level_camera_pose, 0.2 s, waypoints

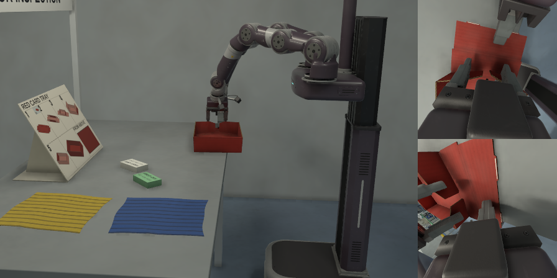R 64 564 2338, 1 82 -57, 1 57 82, 0. L 43 525 2266, -1 94 35, 100 0 0, 70. Base. Camera 580, 0 26 97, 100 -1 0
R516641835501582443501557582000 L511631816499594535600500500070 B500500500

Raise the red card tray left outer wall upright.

R516642835501583444501556583000 L510635812
